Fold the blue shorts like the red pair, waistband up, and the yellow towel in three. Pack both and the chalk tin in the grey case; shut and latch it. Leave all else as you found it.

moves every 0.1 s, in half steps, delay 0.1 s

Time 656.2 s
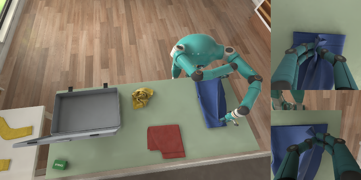C565 R705782411518597516597480512000t500495642i512508645m488508644e623729382 L690800308481597487403479488001t500508643i512490644m488490645e743738378

R531532505499502499500 L504508499501500507500
R530532503497500497500 L506510498501500507500
R530532503 L504510499501502507500
R528534502 L503508500501502507500
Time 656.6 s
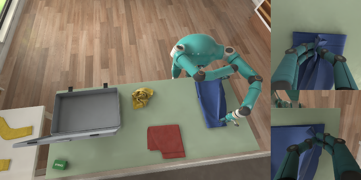C565 R712789411519597515597479512000t500495642i512508645m488508644e628733384 L691802308475596488404474488001t500508643i512490644m488490645e745740379

R527536503499500499500 L503508500501500507500
R527534503 L504510499501500507500
R527536503499500499500e526510511 L503508497501500507500
R525536501497500500500e523512511 L501508499501500507500
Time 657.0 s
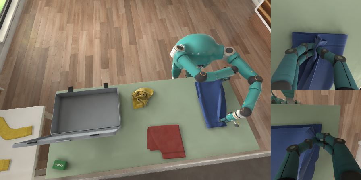C565 R718796412520597515597478512000t500495642i512508645m488508644e634737385 L691804308470595489406469489001t500508643i512490644m488490645e746743379

R523532501e519514510 L503508500501500507500
R518530502e518520508 L503508500501500507500
R515524502499500499500e514516506 L501504499500500506500
R511520503e510510505 L501506499500500503500
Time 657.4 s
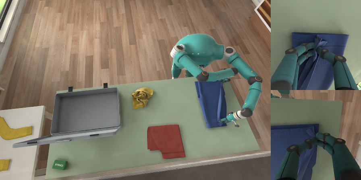C565 R723804412520597513597478512000t500495642i512508645m488507644e639740388 L692805308465593490407464488001t500508643i512490644m488490645e748744380

Rm500484492
R503502503
hold
hold
hold
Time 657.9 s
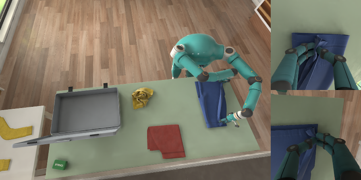C565 R724806412521597513597478512000t500495642i512508645m488507645e640742388 L692806308464593490408463489001t500508643i512490644m488490645e748745380

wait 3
Rt500517490i500484492m500485493 Li500516493
Rt500515492i500485493m500487494 Lt500482490i500514494m500515494
Rt500510495i500489495m500491496 L499498499t500486493i500511496m500512496
R498498504t500498501i500499500m500501500 Lt500488494i500510496m500510496
R497498503t500490504i500506502m500507502 L500496500501500499500t500492497i500506498m500507498
R499498501501500499500t500488504i500507502m500509502 Lt500503501i500498501m500499500
R499498501t500485503i500511501m500511502 L499498501t500511502i500492501m500492501
R497498500t500494501i500505500m500505501 L500498500500500497500t500510502i500493501m500493501
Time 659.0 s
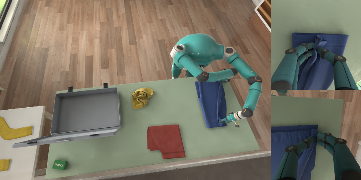C565 R724806412521597513597477512011t500486645i512513647m488514646e640742388 L692805308464593491408463488004t500510644i512489645m488489646e748745380

Rt500494500i500506500m500506500 Lt500515502i500489501m500489501
R499498499i500503500 L500498500t500506501i500495501m500495501
R499498499t500495500i500506500m500506500 L501498501t500507500i500493500m500493500
R497498500t500497500i500503500m500503500 Lt500503500i500496500m500496500
